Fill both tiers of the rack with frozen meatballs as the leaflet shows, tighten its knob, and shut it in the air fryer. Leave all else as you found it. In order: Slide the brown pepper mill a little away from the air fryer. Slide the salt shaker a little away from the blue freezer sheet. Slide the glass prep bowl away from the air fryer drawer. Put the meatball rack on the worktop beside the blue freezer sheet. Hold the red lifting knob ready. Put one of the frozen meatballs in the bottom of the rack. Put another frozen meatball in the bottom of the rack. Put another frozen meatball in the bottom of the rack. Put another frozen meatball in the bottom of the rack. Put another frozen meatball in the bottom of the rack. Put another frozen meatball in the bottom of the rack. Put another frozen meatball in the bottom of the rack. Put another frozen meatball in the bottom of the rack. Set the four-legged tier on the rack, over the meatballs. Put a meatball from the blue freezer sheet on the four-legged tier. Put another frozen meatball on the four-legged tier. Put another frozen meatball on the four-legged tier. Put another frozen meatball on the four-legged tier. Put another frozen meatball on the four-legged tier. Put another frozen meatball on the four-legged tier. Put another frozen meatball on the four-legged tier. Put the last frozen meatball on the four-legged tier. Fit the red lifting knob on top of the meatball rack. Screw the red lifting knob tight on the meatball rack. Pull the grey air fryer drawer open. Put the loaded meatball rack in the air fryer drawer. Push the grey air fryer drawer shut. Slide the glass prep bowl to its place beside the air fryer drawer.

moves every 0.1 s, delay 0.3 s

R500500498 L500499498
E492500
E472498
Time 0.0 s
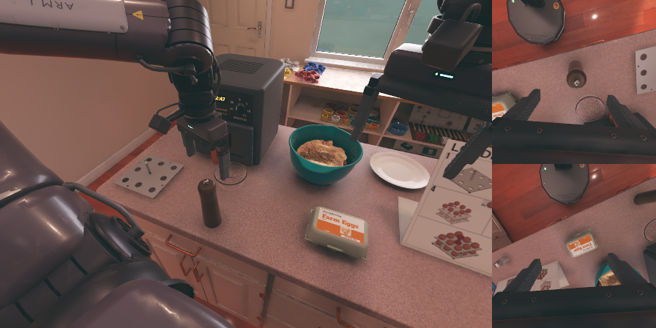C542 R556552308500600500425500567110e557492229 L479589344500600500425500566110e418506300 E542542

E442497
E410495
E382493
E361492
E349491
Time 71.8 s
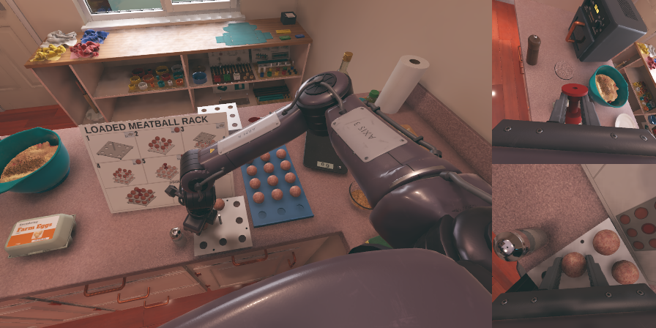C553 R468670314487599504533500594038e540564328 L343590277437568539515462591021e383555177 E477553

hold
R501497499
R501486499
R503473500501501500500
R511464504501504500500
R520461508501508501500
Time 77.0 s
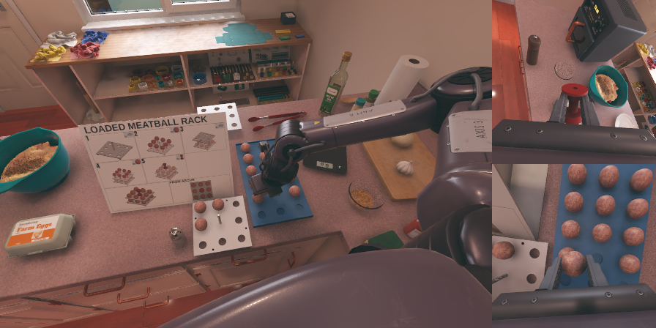C553 R514658339488595527591500541038e589557321 L342590278437567539515462591021e382555178 E477553

R484499494
R496499498
hold
hold
hold
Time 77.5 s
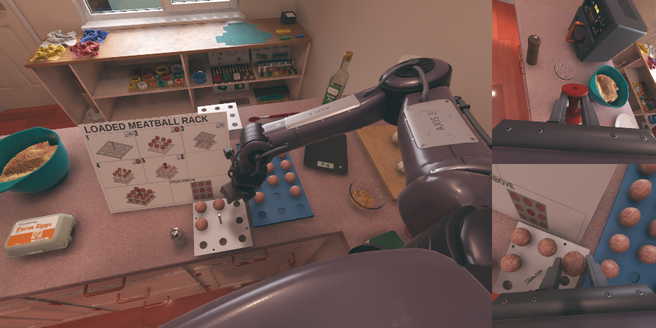C553 R495657334482595524581500559038e574557327 L343590277437568539515462591021e383555177 E477553

hold
R501507500
R502514500
R502518500
R501518500500499500500
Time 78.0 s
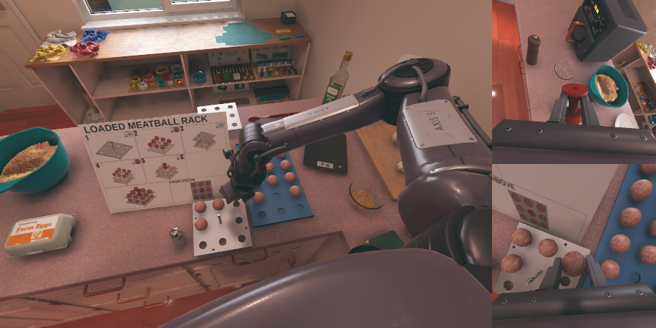C553 R494657334482595524581500559038e573557327 L342590277437568539515462591021e382555177 E477553

R502518499
R501516499500500500514
R501510499
R501502500
hold
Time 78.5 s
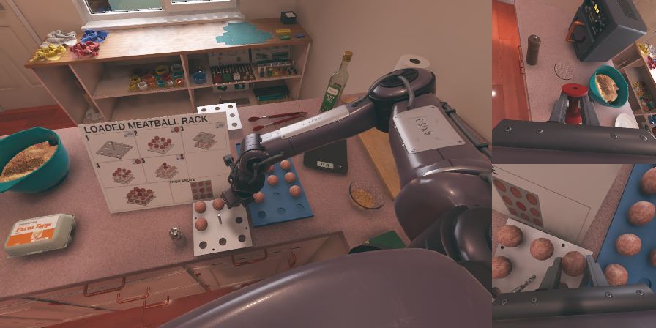C553 R494667334482596524580500560038e571562327 L342590277437568539515462591021e382555177 E477553

hold
hold
R501497499
R501487499
R503476500
R510467501500502500500
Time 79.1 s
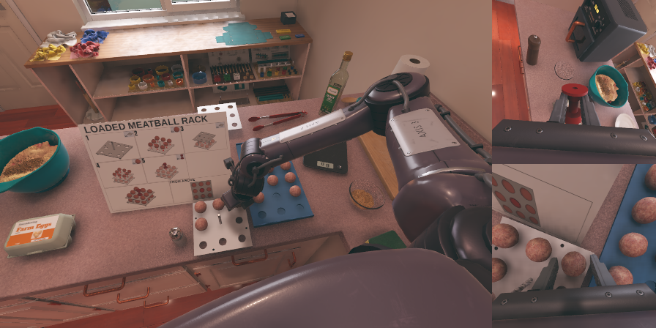C553 R494669334482596524580500560052e571564327 L342590277437568539515462591021e382555177 E477553

R519464503500505499500e517480497
R531472506500510500500e526483492
R542483508500513500500e535490487
R548491509500514500500e537494482
R549496510500515500500
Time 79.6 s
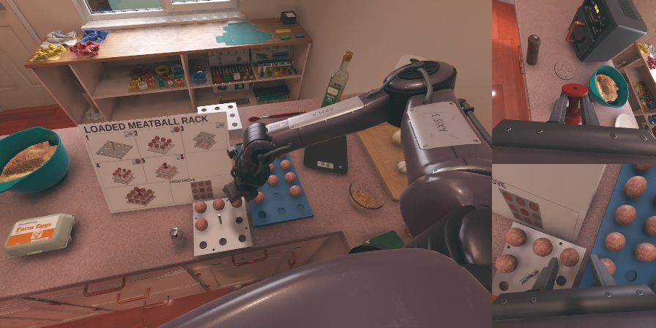C553 R498656335483596524582500557052e577557326 L343590277437568539515462591021e382555177 E477553

R549499510500515500500
R548501509500515499500
R547506509500515499500
R545510509500514500500
R539511507500511500500
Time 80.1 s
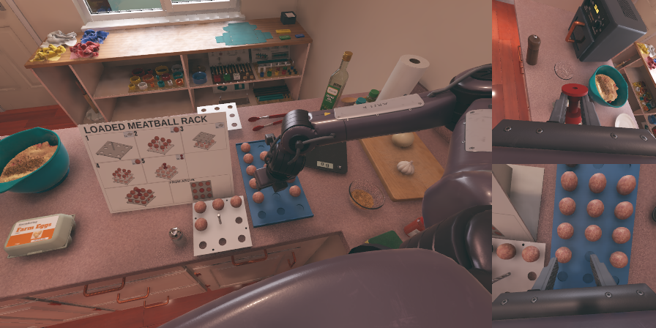C553 R522651340490596528595500533052e597554316 L342590277437567539515462591021e382555177 E477553

R530509505500509500500
R517504503
hold
R500500499
hold
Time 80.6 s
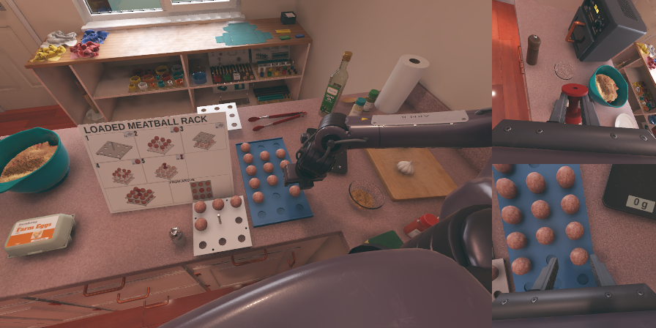C553 R544656345497596529600500509052e610555304 L342590277437567539515462591021e382555178 E477553

R500501499
R501508499
R501517499
R500522499501501500500e491502511
R500524498e490505510
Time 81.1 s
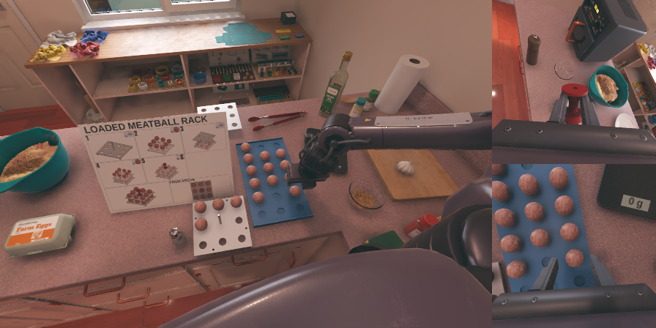C553 R545656345498596529600500508052e611555303 L342590277437568539515462591021e382555177 E477553

R499523499e492507509
R501520498e492505508
R501511499e495503505
hold
hold
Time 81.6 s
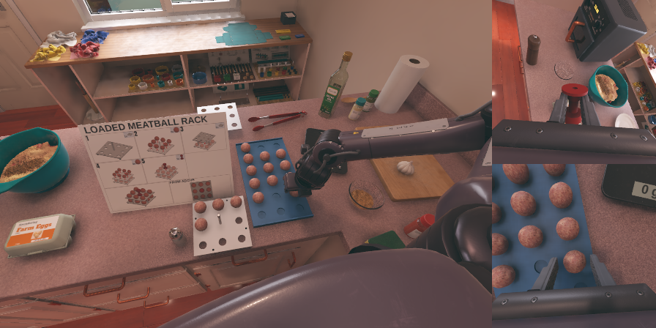C553 R545668345498595530600499507052e606558307 L342590277437568539515462591021e382555177 E477553

R501499499500500500482
hold
hold
hold
hold
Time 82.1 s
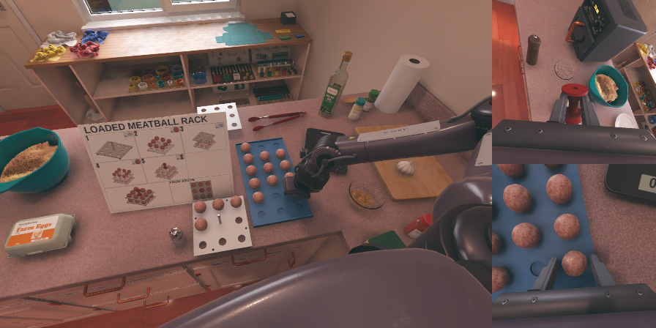C553 R545671345498595530600499507052e605559308 L342590277437567539515462591021e382555177 E477553

hold
R501497499
R501486499
R499473499
R492465494500499500500
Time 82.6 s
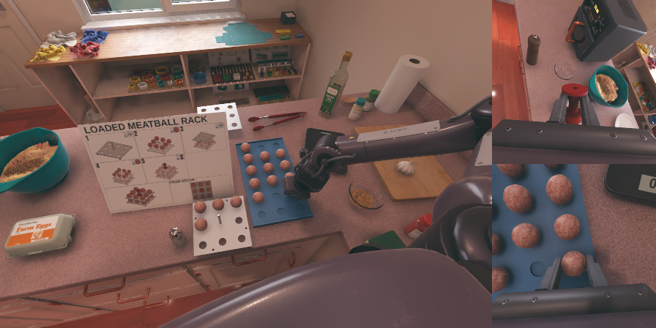C553 R545671345498595530600499507038e605559308 L342590277437567539515462591021e382555177 E477553

R483463488
R471470482500498500500
R462478478500497500500e474494525
R459483476500496499500
R458486475500496499500
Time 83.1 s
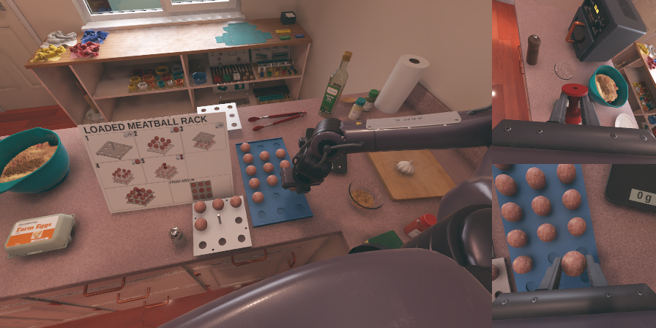C553 R539655342497595530600500509038e608556306 L342590277437567539515462591021e382555178 E477553

R457490473500496500500
R458494473500496500500
R458497472500497500500e443499525
R457499472499497501500e436490521 Le500499502
R457502473500496501500e431483515
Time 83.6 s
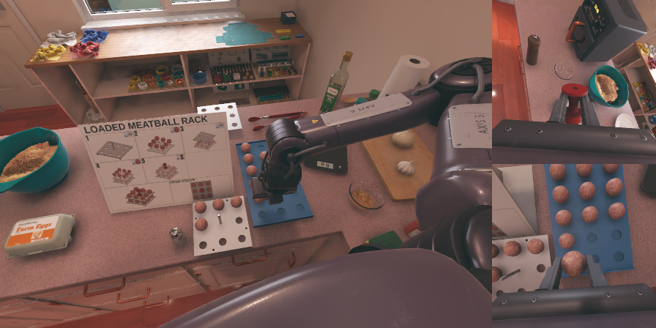C553 R517648328496595530599499516038e589554321 L342590277437568539515462591021e382555177 E477553

R458504474500496500500e434490507
R458506474500496500500e436493500
R460511474500496500500e439500495
R461514474500496501500e447510492
R462515475499497501500e455515489
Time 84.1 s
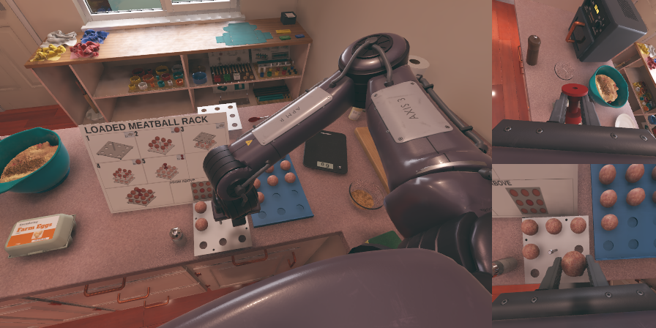C553 R493649313494595529597499523038e554550330 L342590277437568539515462591021e383555177 E477553

R468514479500497501500
R475511484
R487505491500499500500
R497501496
R502499499
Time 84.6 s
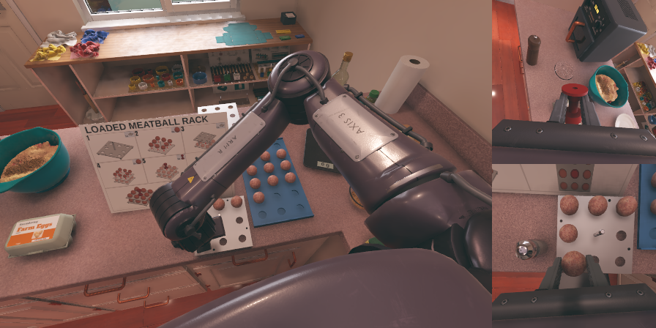C553 R472657301492595529596499529038e526554326 L343590277437568539515462591021e383555178 E477553

hold
hold
hold
R501507500
R501515499
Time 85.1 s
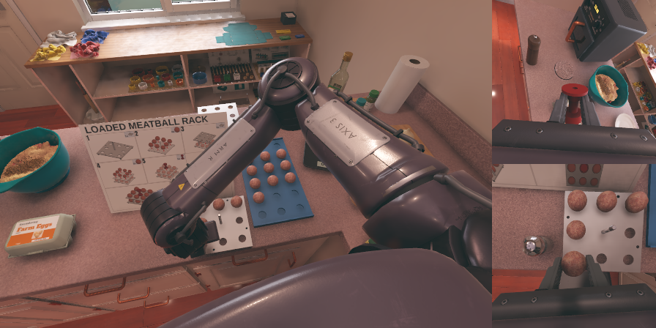C553 R470658300492595529596499529038e522556324 L343590278437567539515462591021e382555178 E477553

R502519499500500501500
R503519500
R503518499
R502516499500499501514
R502509499
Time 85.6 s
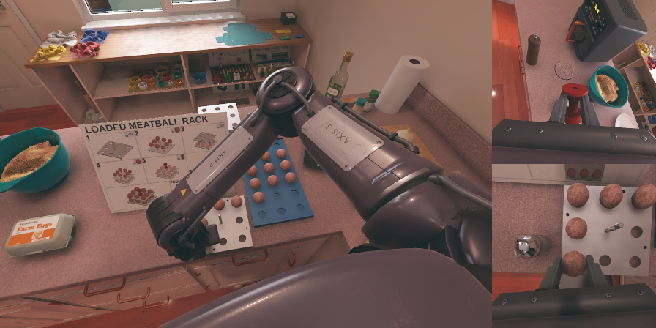C553 R470665300492595529596500529038e522559323 L343590277437568539515462591021e383555178 E477553

R501502500500500500500
R501499499
hold
hold
R501497500
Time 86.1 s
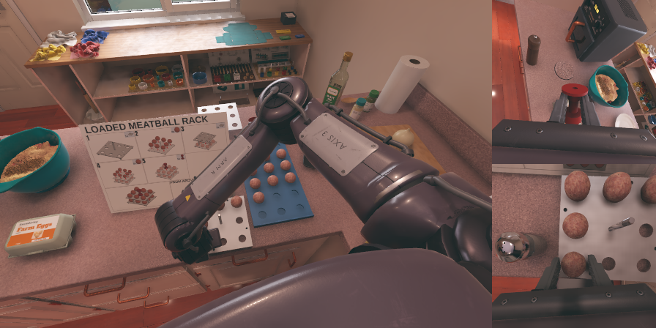C553 R470670300491595529596500530052e522564323 L343590277437568539515462591021e383555178 E477553

R501487500
R502475500
R507465504500498500500
R513461509500495500500e519470511
R521466518500491500500
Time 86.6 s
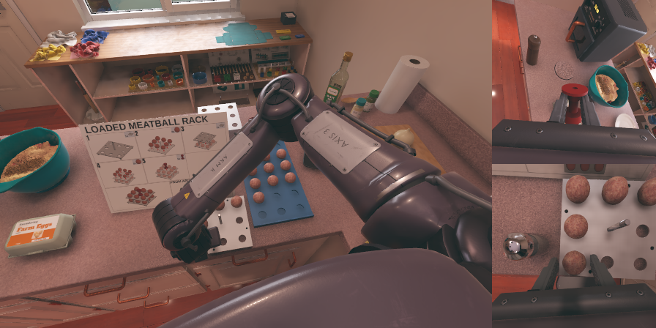C553 R470666300491595529595500530052e522562323 L343590277437568539515462591021e383555178 E477553

R529474525500488500500
R533481528499487500500
R534486530500486500500
R535492531500485500500
R535498530500484500500e563491493
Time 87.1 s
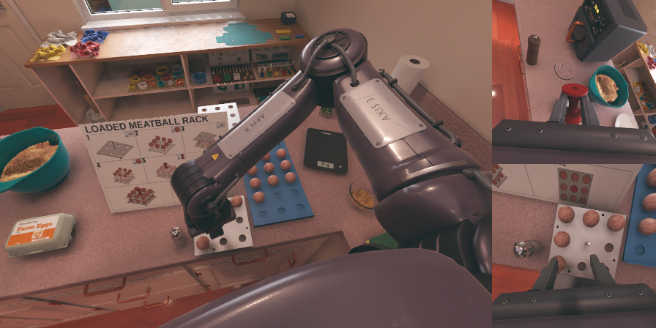C553 R480649309487595527590500544052e538548329 L343590278437568539515462591021e383555178 E477553

R535503530500484500500e558498489
R534507530500485500500e558511485
R534514529500485500500e554522482
R532519527500486500500e542520482
R527518523500489500500e527514487
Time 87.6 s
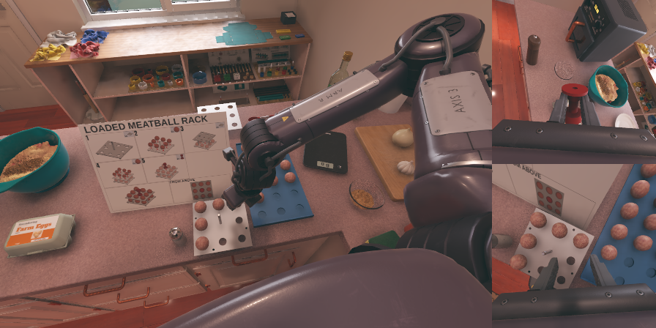C553 R498647326480596522574500568052e572543327 L342590277437567539515462591021e382555177 E477553

R520515517501491500500e517510491
R511508508e509507495
Re503504499
hold
R501499499500500500500
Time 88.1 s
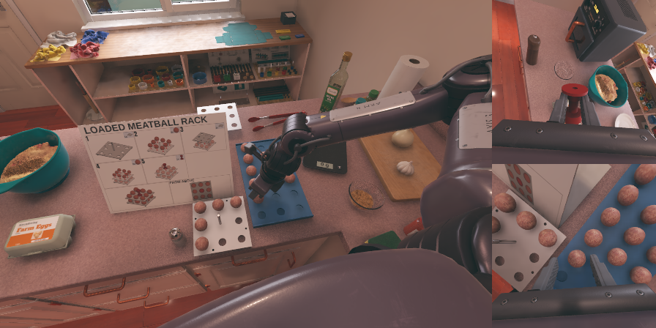C553 R512656338476596517558500582052e593551319 L342590277437568539515462591021e382555177 E477553

hold
R501501500
R501508500
R502517499
R502523499
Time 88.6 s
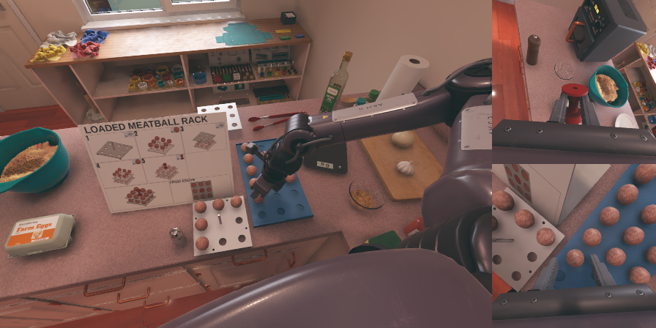C553 R512656338476596517557500582052e594552318 L342590277437568539515462591021e382555177 E477553

R501524499
R501523499e495516502
R502520499500499500500
R502511499
hold
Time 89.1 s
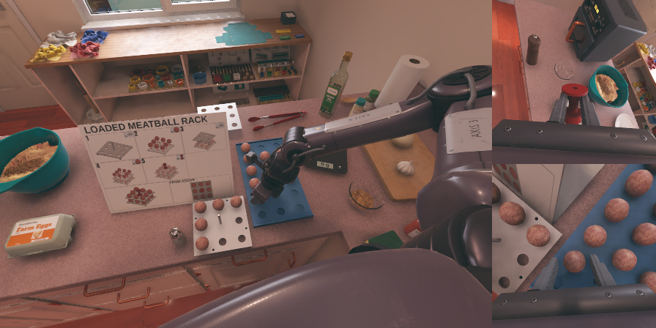C553 R513667338476596517557500582052e591556320 L342590277437568539515462591021e382555177 E477553

hold
R501499499500500500482
hold
hold
hold
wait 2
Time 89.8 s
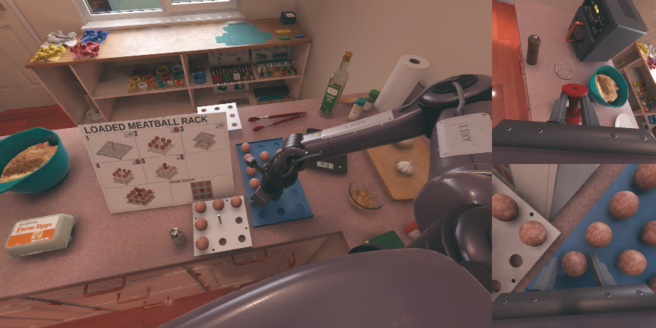C553 R513671338476596516557500582052e590560320 L342590277437568539515462591021e382555177 E477553

R501498500
R501489500
R501477499
R498467495
R494462491
R487469482500500500500
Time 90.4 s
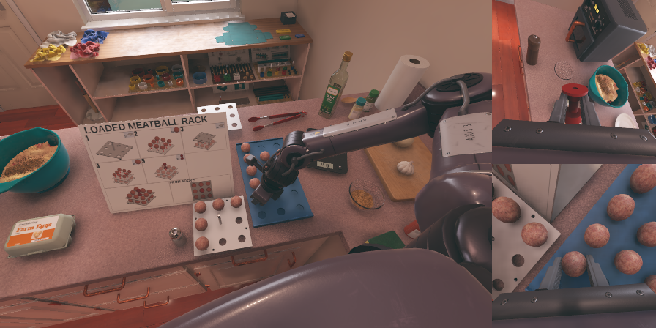C553 R513668338476596516557500582038e591559319 L342590277437568539515462591021e382555177 E477553

R479481473
R474494468500499500500e473498515
R474505468
R479511474
R486512481
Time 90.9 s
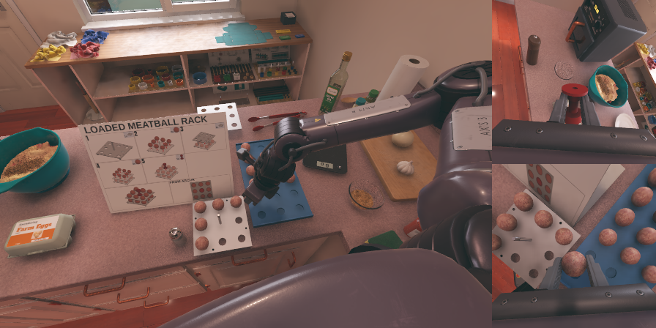C553 R505653329476596517557500582038e591554320 L342590277437567539515462591021e382555178 E477553

R494507489
hold
hold
hold
hold
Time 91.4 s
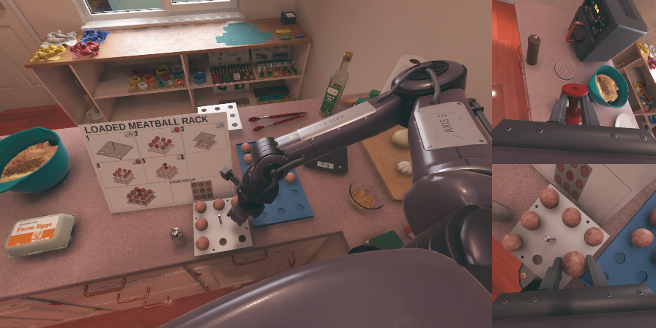C553 R497658319476596516556500583038e579557325 L343590277437568539515462591021e383555177 E477553

hold
R501499500
R501499501
hold
hold
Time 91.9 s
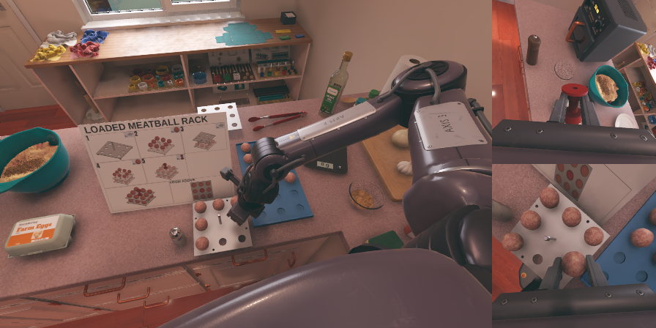C553 R497658319476596516556500583038e579557325 L342590277437568539515462591021e382555177 E477553

hold
R501507499
R501515499
R502519499
R501518499
R502518498
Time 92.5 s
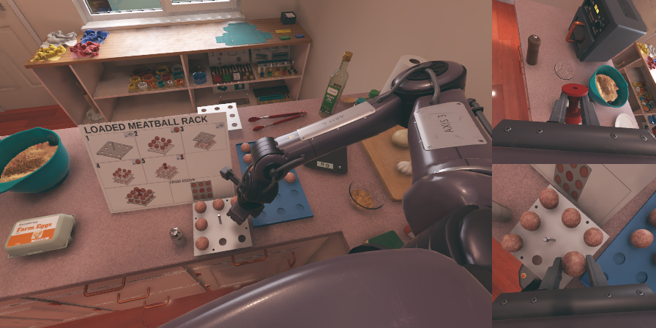C553 R496659319476596516556500583038e579558326 L342590277437568539515462591021e382555177 E477553

R502516499501500500514
R501509499
R501502499
hold
hold
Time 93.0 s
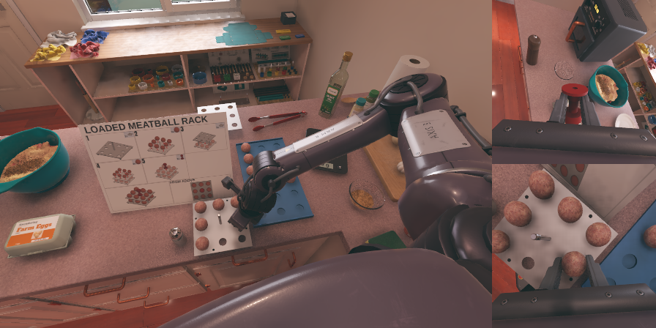C553 R497669319476596517556500583038e577564326 L342590277437568539515462591021e382555177 E477553

hold
R501497499
R501486499
R502473501
R508465508500504500500e511480498
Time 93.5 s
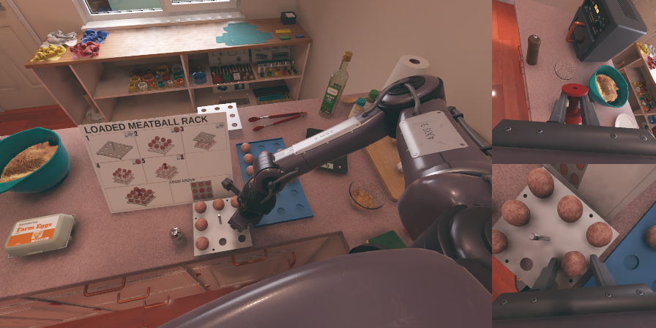C553 R497670319476595517556499583052e576564326 L342590277437568539515462591021e382555177 E477553

R515464516500509500500e517478496
R521473524499514500500
R525484529499517500500
R527492532500518500500
R527497532501518500500
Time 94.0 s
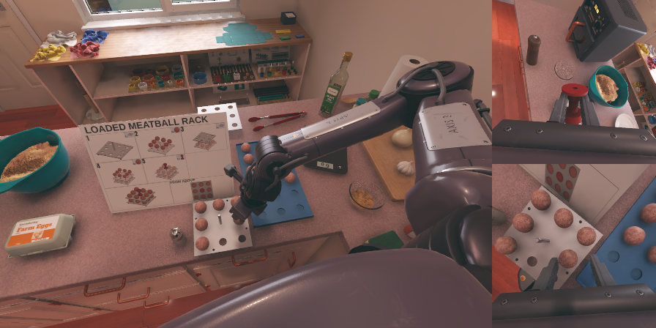C553 R500656323477595519561499579052e582556324 L342590277437568539515462591021e382555177 E477553

R527500531501518500500
R527502531500518500500
R528506531500518500500
R527509530500518500500e503500498
R523510526500515500500
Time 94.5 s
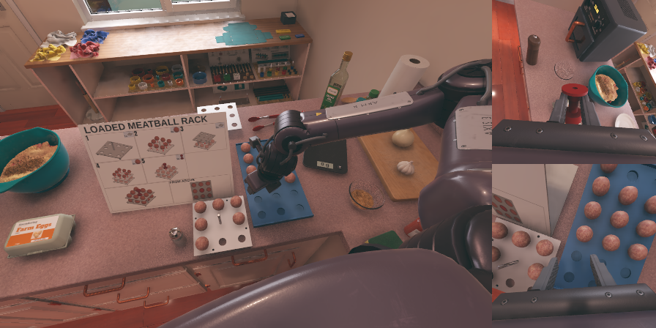C553 R513651340484595525584500554052e593554319 L342590277437568539515462591021e382555177 E477553

R518508520501511500500
R511505510501506500500
R504501502500502500500
hold
hold
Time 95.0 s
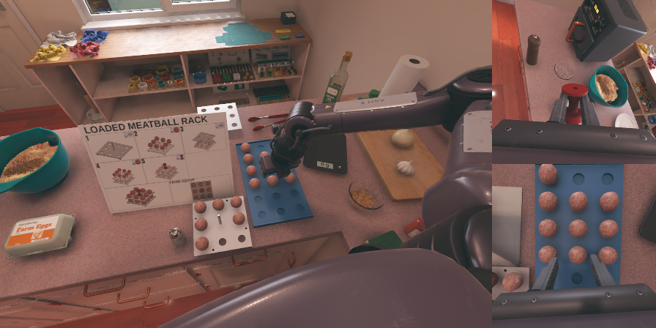C553 R526656355492596529596500527052e595555317 L342590277437568539515462591021e382555177 E477553

hold
hold
R500508500
R500517500
R500523499
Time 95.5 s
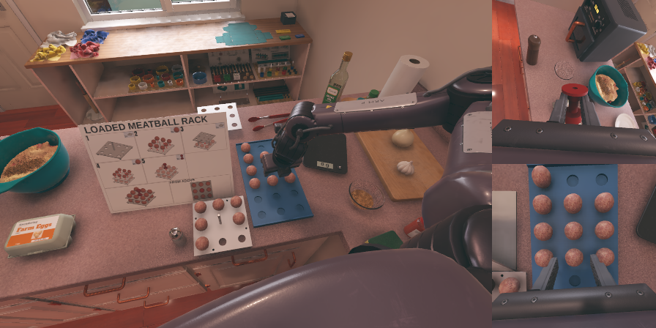C553 R527656356493596529597500525052e596555317 L342590277437567539515462591021e382555177 E477553

R500524499
R501522499
R501519499501501500500
R501511499
R501503498500500500500
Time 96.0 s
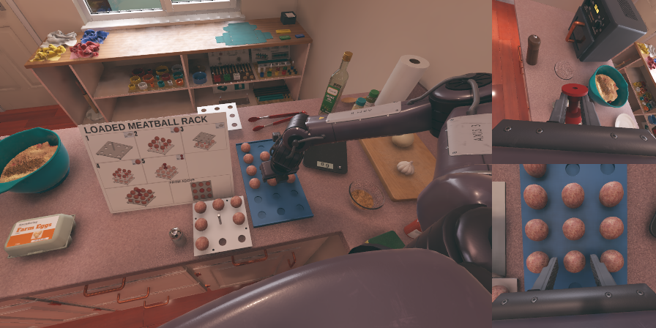C553 R526667356493596528597500525052e593559318 L342590277437568539515462591021e382555177 E477553

hold
R501499500500500500482
hold
hold
hold
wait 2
